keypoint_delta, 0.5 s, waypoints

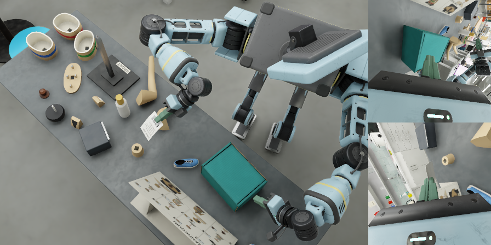R -119 1236 585, -74 58 -33, 50 81 29, 0. L 235 1275 286, -53 66 53, -45 -75 49, 0. Base. Camera 1456, -2 91 42, 100 2 0

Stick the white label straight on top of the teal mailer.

R682489433511505486506497485 L500500500 B500500500
